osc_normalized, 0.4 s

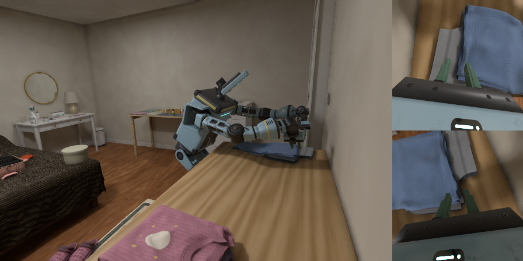R 702 -96 885, 10 58 -81, 99 -4 10, 31. L 705 122 888, 6 -58 -81, -100 2 -9, 33. Base. Camera 864 -1531 1333, -52 82 -24, 85 52 -4

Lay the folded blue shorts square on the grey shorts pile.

[0.000, 0.000, 0.000, 0.000, 0.000, 0.000, 0.44, 0.000, 0.000, 0.000, 0.000, 0.000, 0.000, 0.40, -0.055, 0.010, 0.000]
